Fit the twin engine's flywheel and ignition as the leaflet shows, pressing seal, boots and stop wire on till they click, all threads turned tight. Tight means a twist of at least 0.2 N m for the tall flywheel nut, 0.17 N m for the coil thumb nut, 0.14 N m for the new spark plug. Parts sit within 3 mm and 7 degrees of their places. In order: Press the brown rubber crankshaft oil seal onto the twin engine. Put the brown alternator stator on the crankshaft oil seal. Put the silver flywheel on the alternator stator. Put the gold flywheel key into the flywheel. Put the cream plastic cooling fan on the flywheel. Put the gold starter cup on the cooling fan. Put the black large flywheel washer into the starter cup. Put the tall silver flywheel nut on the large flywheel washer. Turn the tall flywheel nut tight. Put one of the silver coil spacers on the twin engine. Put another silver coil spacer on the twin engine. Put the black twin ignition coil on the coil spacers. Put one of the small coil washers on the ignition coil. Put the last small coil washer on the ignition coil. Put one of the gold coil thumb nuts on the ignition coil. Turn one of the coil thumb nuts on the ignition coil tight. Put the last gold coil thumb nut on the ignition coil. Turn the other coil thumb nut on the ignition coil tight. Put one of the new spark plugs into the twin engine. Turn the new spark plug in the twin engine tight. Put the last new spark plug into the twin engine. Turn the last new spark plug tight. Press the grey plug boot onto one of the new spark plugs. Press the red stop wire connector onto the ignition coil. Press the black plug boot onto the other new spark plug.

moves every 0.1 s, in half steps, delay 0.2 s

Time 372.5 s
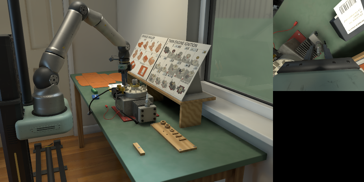C517 R481605635501600500513500599033e426495584

R500500500500388502500
R500500500500390500500
R500500500500390500500
R500500500500388500500
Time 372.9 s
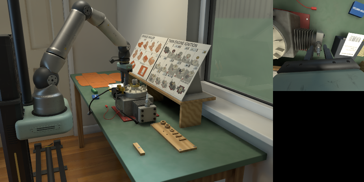C517 R481605635500600500434500575033e432495579

R500500500500388500500
R500500500500390500500
R500500500500390500500
R500500500500388500500
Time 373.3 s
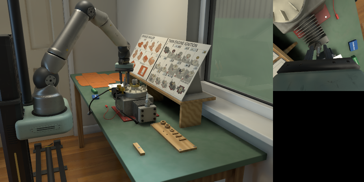C517 R481605635500600500400500500033e437495574

R500500500500388500500e520504484
R500500500500390500500
R500500500500390500500
R500502498500388500500
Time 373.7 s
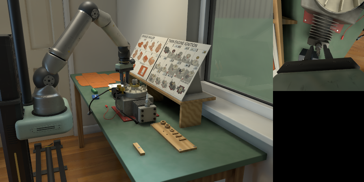C517 R481605635500600500434500425033e442496570

R500502500500388500500
R500500500500390500500
R500500500500390500500
R500500500500388500500
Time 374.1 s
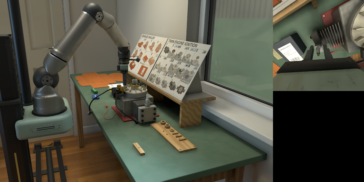C517 R481605635500600500513500401033e448498566

R500500500500396500500
R500500500500436500500
R500500500
hold
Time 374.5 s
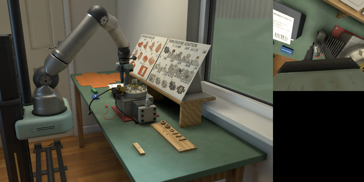C517 R481605635500600500579500439033e454501561

hold
R500500500500544500467
R500500500500588500500
R498500502500604500500
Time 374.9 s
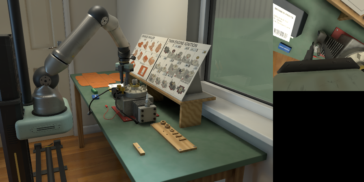C517 R481605635500600500579500438033e455502561

R500500500500606500500
R500500500500604500500
R500500500500604500500
R500500500500604500500
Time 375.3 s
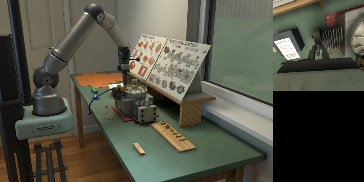C517 R481605635500600500512500401019e449499565

R500500500500604500500
R500500498500604500500
R500500498500604500500
R500500498500606500500
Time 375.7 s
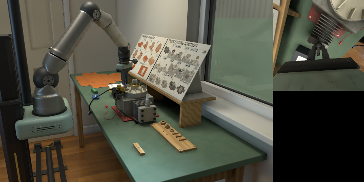C517 R481605635500600500437500422019e444497569

R500500498500606500500
R500500498500604500500
R498500498500604500500
R498500498500604500500
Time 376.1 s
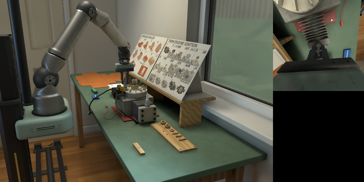C517 R481605635500600500400500491019e439496573

R498500498500604500500
R498500498500604500500
R498500498500604502500
R498500498500604502500
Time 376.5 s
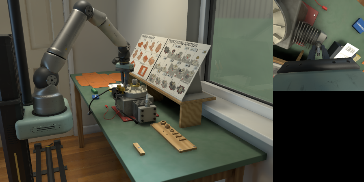C517 R481605635500600501424500565019e434495577

R498500498500604500500
R498500498500604500500e472504524
R498500500500604502500
R498500500500604502500
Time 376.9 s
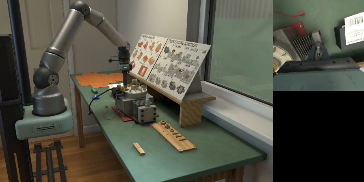C517 R481605635501600500493500600019e429495581

R498500500500604500500
R498500500500604500500
R498500500500604502500
R498500500500604500500
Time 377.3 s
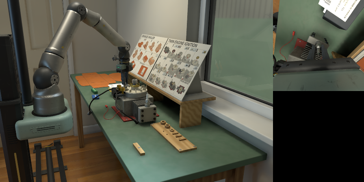C517 R481606635501600500567500575019e424496586

R498500500500604500500
R498500500500604500500
R498500500500606500500
R498500500500606500500
